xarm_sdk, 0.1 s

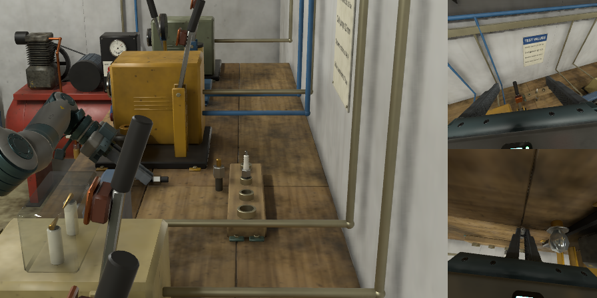R 557 140 21, 76 0 -65, 0 100 0, 11. L 548 297 568, 83 -25 -50, -24 -97 8, 128. Camera 789 -1267 612, -3 94 -35, 100 3 -1
right.set_servo_cartesian([556.5, 139.7, 21.4, -179.9, 49.6, -179.9])
right.set_gripper_position(75)
left.set_servo_cartesian([548.1, 296.5, 567.7, 170.8, -59.6, -6.2])
left.set_gripper_position(850)

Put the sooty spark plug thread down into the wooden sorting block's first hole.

right.set_servo_cartesian([562.6, 139.8, 68.3, -175.4, 49.7, -173.4])
right.set_gripper_position(2)
left.set_servo_cartesian([547.9, 296.4, 568.0, 170.9, -59.7, -6.3])
